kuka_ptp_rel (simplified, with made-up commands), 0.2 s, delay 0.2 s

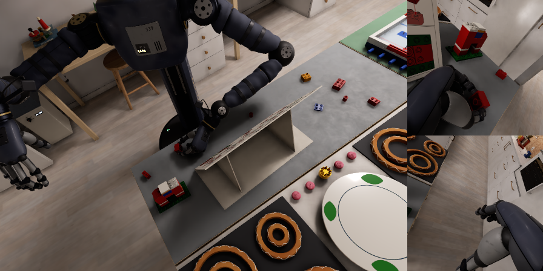R joints 84 43 -52 92 -112 92 -154, 609 -227 335, 0 0 -100, 97 25 0, 96, tips 15 -12 123, 21 106 124, 4 106 125, -13 107 122, -28 104 102. L joints 28 56 -70 118 3 -14 121, 426 54 26, -3 -88 -47, -100 0 6, 16, tips 15 -25 124, 15 -67 125, 7 -45 63, -10 -43 56, -22 -42 51. Torso joints 667. Base. Camera 893 267 796, -55 -12 -83, 4 98 -17

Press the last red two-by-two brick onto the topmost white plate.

L: PTP_REL {A1 0.21, A2 0.09, A3 -0.21, A4 -0.08, A5 0.20, A6 0.21, A7 -0.02}
L: GRIP(0.3)
L: SET_thumb({thumb_x 0.5, thumb_y -3.3, thumb_z -1.4})
L: SET_index({index_x 0.9, index_y 3.0, index_z -1.0})
SET_base({forward 0.0, left 0.0, turn_left -0.04})
